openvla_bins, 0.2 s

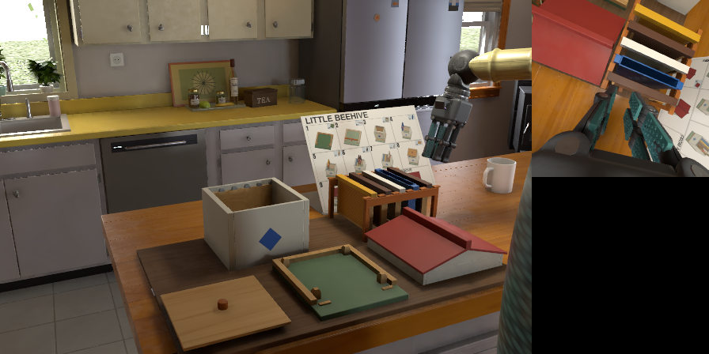R 449 -62 1367, -27 95 17, -47 -29 83, 24. Base. Camera 567, -1 -95 -30

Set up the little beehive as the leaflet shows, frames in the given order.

134 154 145 128 125 123 54 128 128 128
